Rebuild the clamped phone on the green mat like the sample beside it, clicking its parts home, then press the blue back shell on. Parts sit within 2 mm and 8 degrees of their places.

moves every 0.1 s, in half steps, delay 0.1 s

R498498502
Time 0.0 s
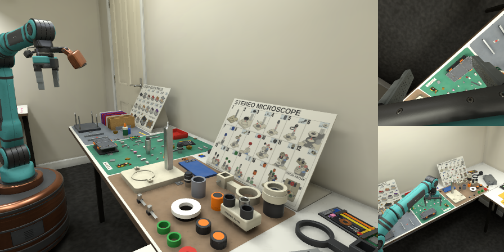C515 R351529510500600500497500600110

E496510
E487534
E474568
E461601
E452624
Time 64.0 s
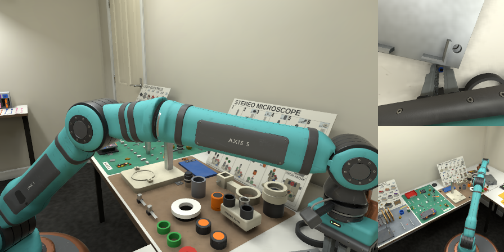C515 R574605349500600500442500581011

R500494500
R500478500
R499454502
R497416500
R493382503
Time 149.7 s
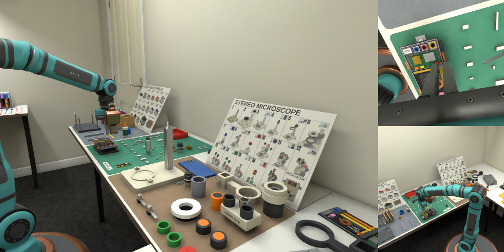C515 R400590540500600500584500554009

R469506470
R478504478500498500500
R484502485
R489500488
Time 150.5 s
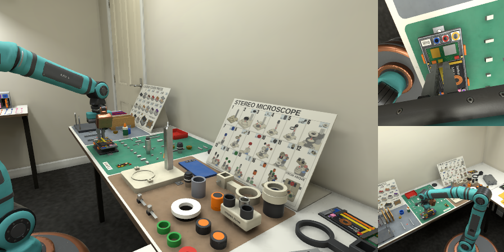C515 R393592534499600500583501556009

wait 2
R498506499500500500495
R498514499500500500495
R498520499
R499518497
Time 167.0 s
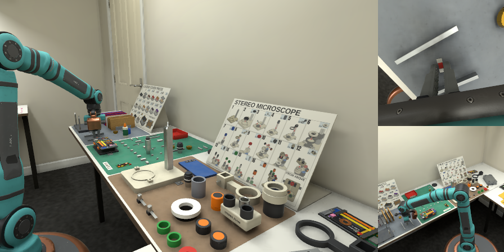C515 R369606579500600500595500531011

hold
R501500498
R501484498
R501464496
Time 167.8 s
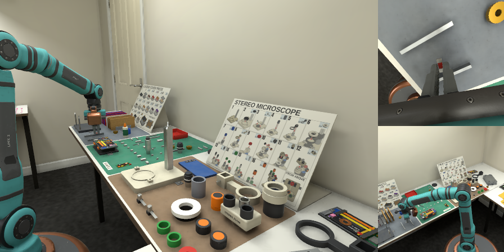C515 R371597577499600500595501532009

R593472374500478500500
R601490363500476500500
R598498363501476498500
R592500375501476498500
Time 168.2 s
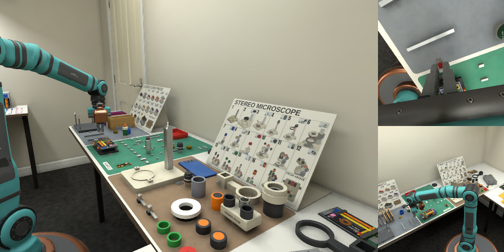C515 R384592559499600500590501543009

R577500393501480498500
R562500413498484499500
R547500434498488499500
R534500451498490499500
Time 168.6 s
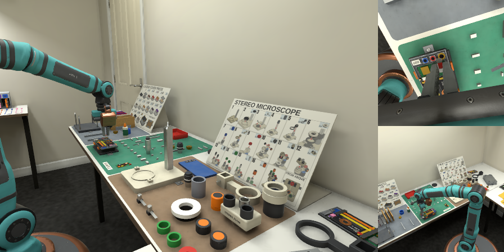C515 R396592543499600500585501552009

R524500465
R516500475
R512500482
R509498487501498498500
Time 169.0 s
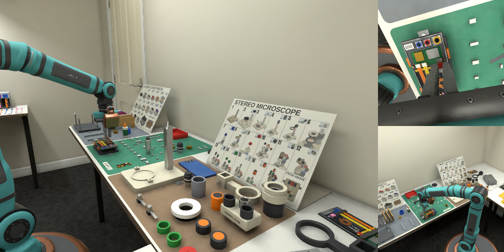C515 R400593538499600500584501555009

hold
hold
hold
R499498497
hold
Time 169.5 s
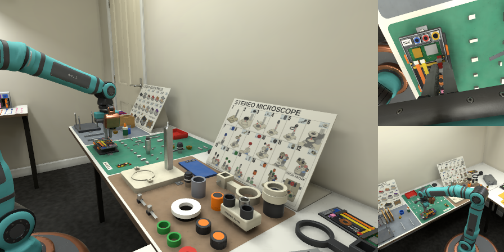C515 R401593536499600500583500556009

hold
R499506497500498500495
R499514497500498500495
R499518497
R498516499
R498512499
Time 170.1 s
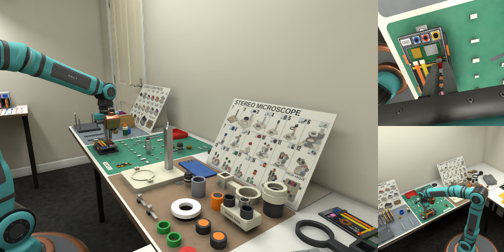C515 R401594536499600500583500556008

R498510499
hold
R499502497500500500510
R499500497500500500505
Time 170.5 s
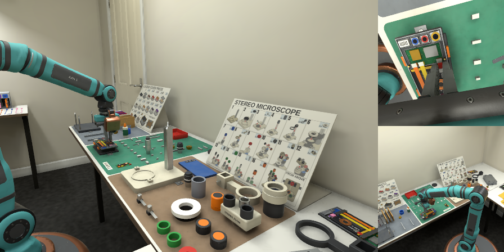C515 R401596536499600500583500556008

hold
R498498499
hold
hold
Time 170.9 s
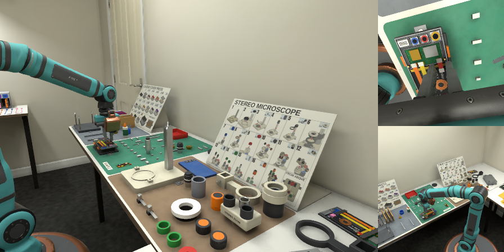C515 R401597536499600500583500556017

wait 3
R498492499
R498486499
R498486503
R497490505
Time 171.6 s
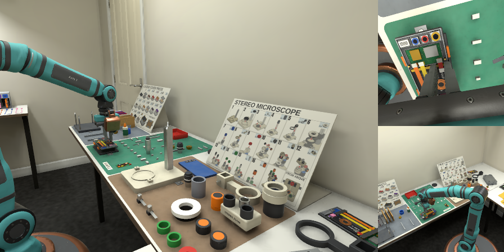C515 R401596536499600500583500556013

R497494505
hold
R497496501
R497498501500500500487
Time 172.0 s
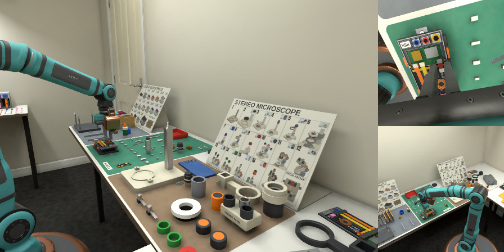C515 R400595537499600500583500556013

R498498499
R498498499
hold
hold
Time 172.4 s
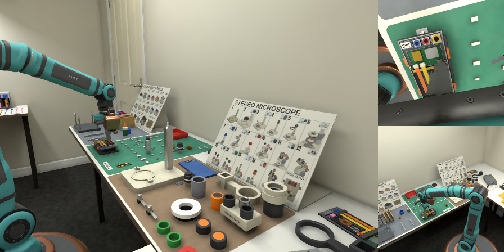C515 R400595537499600500583501556000

R498506499
R498514499
R498518499
R498518499
hold
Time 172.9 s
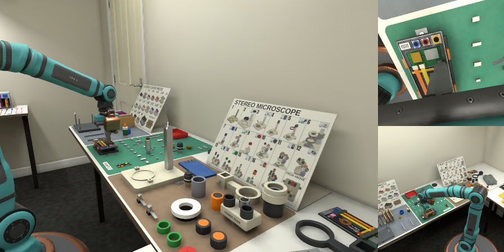C515 R400596537499600500583500556000

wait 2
R499498497
R501482498499496502500
R511474498500482500500
R522468496500462500500
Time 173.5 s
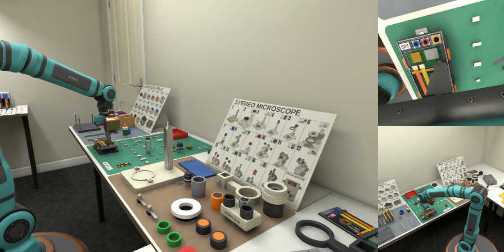C515 R400596537499600500583500556000

R538476495500438500500
R549490496500418500510
R556500495500404500506
R561502495500398500496
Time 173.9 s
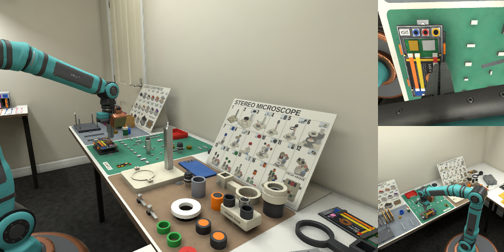C515 R405593537499600500565501576010

R562502493502394499500
R563504492502394499505
R563504493502394499500
R562504494502394500500
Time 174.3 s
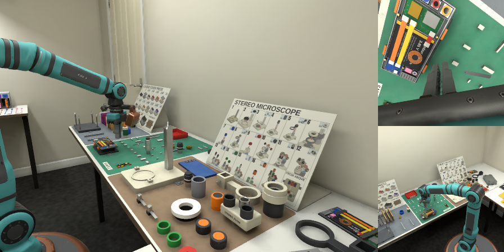C515 R414593536499600500516500599005

R562504494502394500500
R561504495502394500503
R562504493501394498500
R563504494501394498503
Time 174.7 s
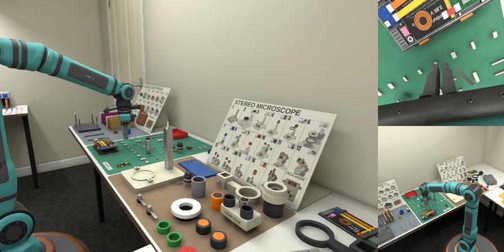C515 R424594535499600500462499592006

R562502493501394498500
R562504496500394500500
R561504495500394500500
R563504495502394499500
